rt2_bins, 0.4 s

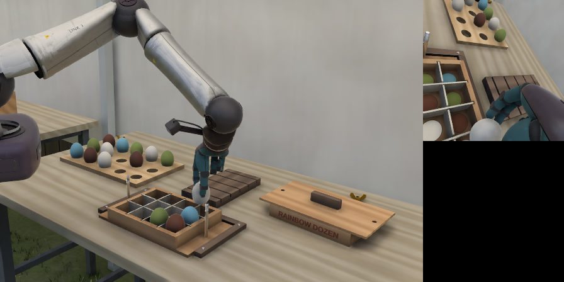R 511 -84 96, -6 1 -100, 24 97 0, 37, tips 15 20 124, 23 72 126, 6 72 126, -10 42 56, -22 41 51. Base. Camera 153 -1003 515, 37 88 -29, 93 -37 3

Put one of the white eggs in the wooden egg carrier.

0 129 124 125 128 129 128 194 128 128 128 128 128 128 128 128 128 128 128 128 128 128 128 128 128 128
